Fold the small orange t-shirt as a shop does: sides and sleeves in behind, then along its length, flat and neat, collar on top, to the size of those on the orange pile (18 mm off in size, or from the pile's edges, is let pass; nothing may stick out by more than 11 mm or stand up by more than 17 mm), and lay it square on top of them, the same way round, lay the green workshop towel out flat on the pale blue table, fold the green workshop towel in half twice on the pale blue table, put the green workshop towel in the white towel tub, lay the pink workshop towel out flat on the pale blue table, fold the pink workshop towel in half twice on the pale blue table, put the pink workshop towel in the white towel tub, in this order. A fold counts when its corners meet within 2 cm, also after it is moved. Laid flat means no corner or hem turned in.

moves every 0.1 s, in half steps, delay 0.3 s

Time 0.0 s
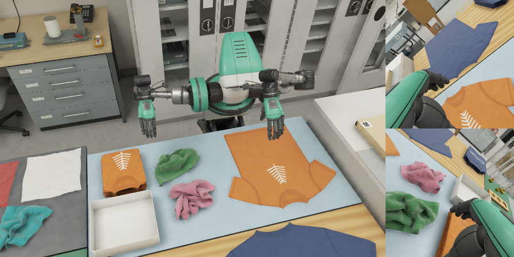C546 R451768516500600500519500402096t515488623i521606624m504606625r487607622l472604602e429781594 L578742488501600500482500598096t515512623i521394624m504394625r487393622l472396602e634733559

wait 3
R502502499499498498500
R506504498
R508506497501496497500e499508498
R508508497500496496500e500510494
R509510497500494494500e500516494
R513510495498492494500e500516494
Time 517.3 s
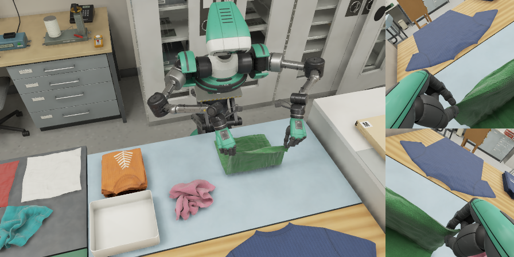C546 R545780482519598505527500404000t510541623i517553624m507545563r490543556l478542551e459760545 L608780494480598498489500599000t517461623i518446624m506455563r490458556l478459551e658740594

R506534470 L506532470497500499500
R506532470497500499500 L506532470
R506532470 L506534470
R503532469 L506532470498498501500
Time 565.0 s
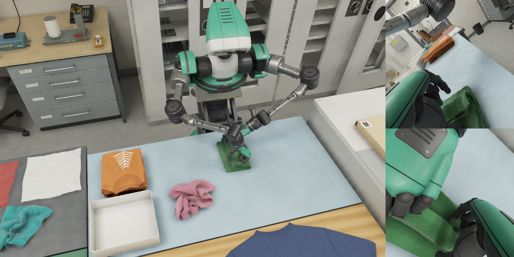C546 R553810499466594495593534516039t515510624i515583625m507544574r490540566l478539559e478767541 L546810530467594492591534523038t515490625i515417625m506457574r490460566l479461560e650747583

R491484499 L491486499
R489486500 L489486498
R487486499 L487486499
R486488497 L487488499
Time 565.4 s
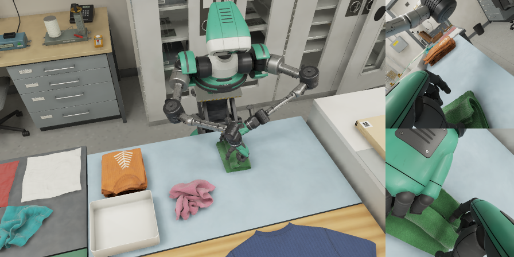C546 R551807499466594495593534516039t515510624i515583625m507544574r490540566l478539559e477766541 L544807530467594492591534522039t515491625i515417625m506457574r490460566l479461560e649745582

R486488497498500501500 L487488499
R487492499 L486490497
R487494499 L486494497
R486496497 L486496497
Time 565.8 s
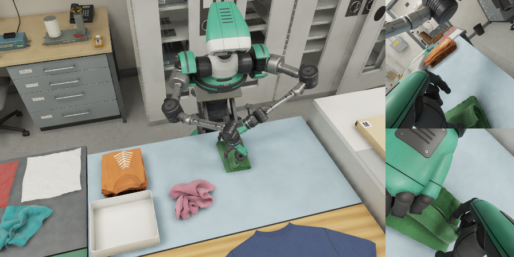C546 R548805499466594494593534516039t515510624i515583625m507544574r490540566l478539559e475765541 L541805530467594492591534522039t515491625i515417625m506457574r490460566l479461560e647743580

R484496497 L484498497
R482498498 L484498497e483488487
R482498498 L482498498
R484498497 L484496497
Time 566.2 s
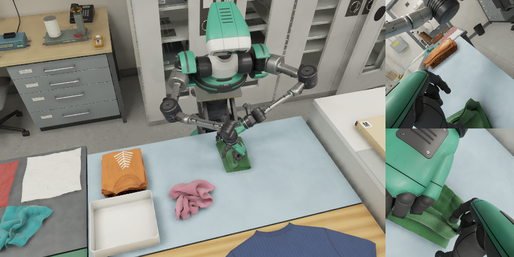C546 R545804498466594494593534515039t515510624i515583625m507544574r490540566l478539559e473765541 L538804529467594492591534522039t515491625i515417625m506457574r490460566l479461560e645742578

R484498497 L484498497
R484500497 L483498495
R482498498 L483498495
R482498498 L482498498
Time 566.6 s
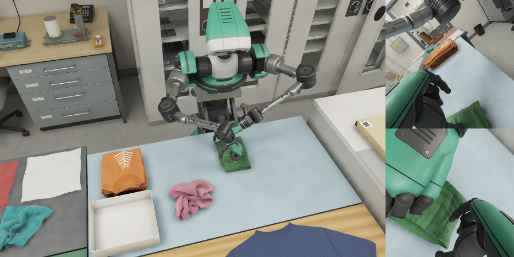C546 R542804497466594494593534515039t515510624i515583625m507544574r490540566l478539559e470765542 L535804528467594492591534522039t515491625i515417625m506457574r490460566l479461560e642740576

R482498498 L484498497
R484500497 L482500498
R486498497 L484498497
R486498497 L486498497
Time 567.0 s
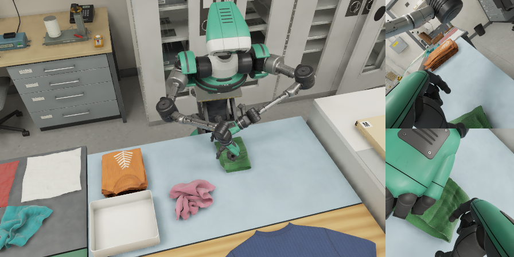C546 R538804497466594494593534515039t515510624i515583625m507544574r490540566l478539559e468765542 L532803528467594492591534522039t515491625i515417625m506457574r490460566l479461560e639740574

R486496497501500497500 L487496499501500497500
R485494499 L487494499
R487490499500500496500 L487490499500500496500
R487488499 L487488499
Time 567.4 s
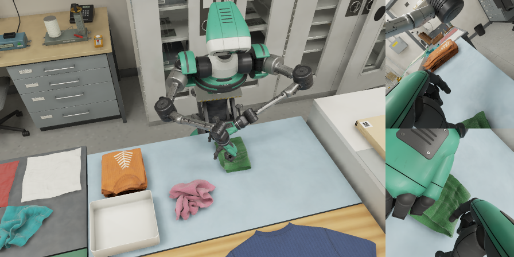C546 R536803496467594494593534516039t515510624i515583625m507544574r490540566l478539559e466765543 L529803527467594492591534523039t515491625i515417625m506457574r490460566l479461560e637739573

R489488498500500496500 L487486499500500496500
R489486498 L489486498
R491486499501500497500 L490488497501500497500
R494488500501500497500 L494490500
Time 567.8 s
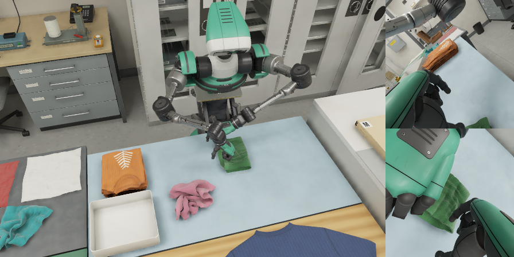C546 R533801496469595494594531516039t515510624i515583625m507544574r490540566l478539559e464765544 L526801527470595492592531523039t515491625i515417625m506457574r490460566l479461560e633735571

R496492500 L496492500499500498500
L498494501
R498498501
hold
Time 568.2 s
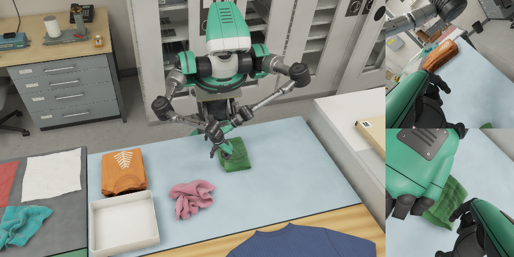C546 R532799495471596495594529516039t515510624i515583625m507544574r490540566l478539559e463764544 L525799526471596493593530523039t515491625i515417625m506457574r490460566l479461560e632733571

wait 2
R500500500500500496500 L500498500501500497500
R501500502501500491500t500501500 L503498501502500493500
R500500504501500487500e484502508 L504500500502500489500t500495500i500505500m500500499r500500499
R500498504503500484500i500499500 L505500502503502486500t500498500i500501500m500499500r500501500
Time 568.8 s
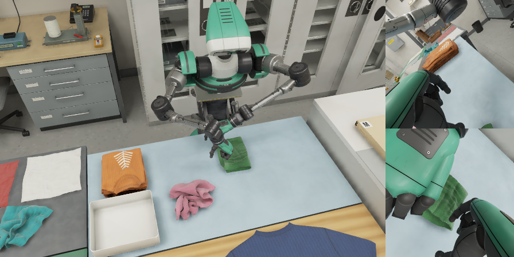C546 R531799495471596495594529516039t515510624i515583625m507544574r490540566l478539559e462764544 L525799526472596493593529523039t515491625i515417625m506457574r490460566l479461560e631733571

R501500504504500482500 L506500504505502483500t500495500i500505500r500500499
R501504504503500480500 L508502504506502481500t499500500i500499500r500500501
R501506504502500478500t500505500i500495500 L507504502505502479500e468466499
R501504502504500475500t500502500i500498500 L507504502505502479500t500501500i500498500
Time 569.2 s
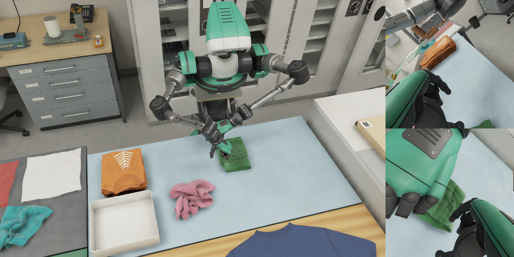C546 R532799496480598496597520516038t515511624i515583625m507544574r490540566l478539559e459766546 L526799527479598495595521522035t515488625i515419625m506456574r490460566l479461560e628728571

R501506504504500477500t500505500i500495500 L506506504505502479500
R501506504504500477500t500499500i500501500 L505508502506500481500t500499500i500501500
R503508503504500477500t500499500i500501500 L504508500504500482500
R503510501504500477500t500499500 L505508502503502480500
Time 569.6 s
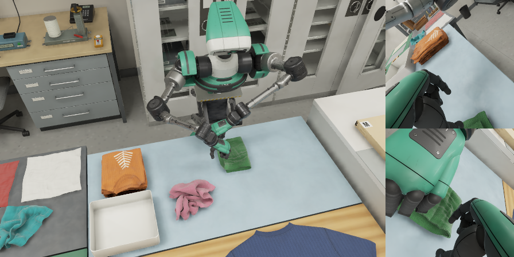C546 R533800497496600499598504517033t515514624i515580625m507544574r490540566l478539559e455770549 L528800527493600499597507522035t515488625i515419625m506456574r490460566l479461560e622722570

R503512501502500478500 L505510502505502479500t500495500i500505500m500500499r500500499l500500499e471498491
R501514502503500480500 L503510503506502481500t500500499i500501500m500501500l500501500e475504490
R503516501504500482500 L503516501505500483500t500501500l500501500e479510489
R504518500504500482500t500499500i500501500 L503518501503500484500t500502500l500500501e480504492
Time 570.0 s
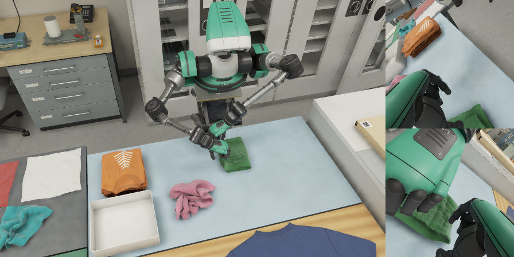C546 R534802497511599502598489517033t515514624i515580625m507544574r490540566l478539559e452774551 L530802528507600501598493521034t515487625i515420625m506456574r490460566l479461560e616720570

R504526500502500482500 L504524500503500484500e479508491
R503530501503500484500 L503526501503500486500e479512489
R503530501503500486500 L503528501503500486500e481516488
R503528501501500487500 L503528501501500487500t500499500e481514490
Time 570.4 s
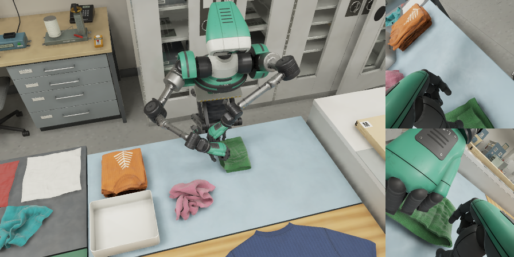C546 R535806498524597504596476516034t515513624i515581625m507544574r490540566l478539559e451779554 L531806528519598505596481521033t515487624i515421625m506457574r490460566l479461560e612722567

R504524500500500489500 L503524501500500489500e488518490
R503522501i500499500 L503522501502500493500
R503514501501500497500 L501516502502502495500
R500510500501500497500 L501512502500500496500e498512494
